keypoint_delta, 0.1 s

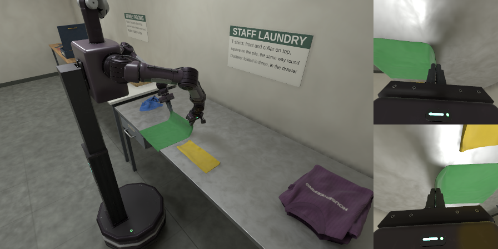R 4 800 1267, -25 89 39, -81 3 -59, 2. L -156 800 1483, 30 89 -35, 80 -4 59, 2. Base. Camera 1693, -2 54 84, 100 4 0

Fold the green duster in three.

R478497485514497510507501505 L483496485512499513505503508 B500500500
